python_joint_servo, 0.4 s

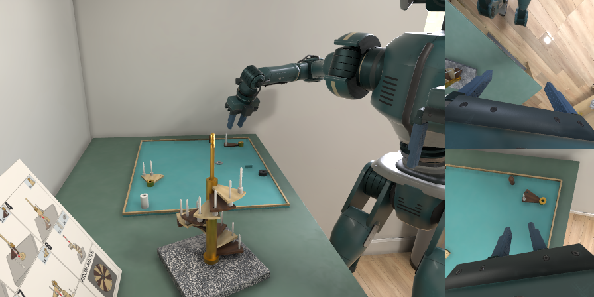R joints 106 131 -110 130 -129 94 98, 160 -580 131, -6 -44 -90, -99 13 0, 35. L joints 98 47 -75 117 -76 106 -107, 379 174 292, 0 0 -100, 0 100 0, 110. Torso joints 362. Base. Camera 936 307 504, -59 -72 -37, -78 62 2
right.servo_j([1.843, 2.280, -1.921, 2.274, -2.249, 1.645, 1.708])
right.gripper.move(0.035)
left.servo_j([1.702, 0.816, -1.305, 2.034, -1.321, 1.850, -1.875])
left.gripper.move(0.110)
torso.move(0.362)
base.move(0.000, 0.000, 0.000)

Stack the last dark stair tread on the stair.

right.servo_j([1.804, 2.272, -1.935, 2.219, -2.260, 1.685, 1.913])
left.servo_j([1.704, 0.815, -1.304, 2.033, -1.320, 1.851, -1.875])
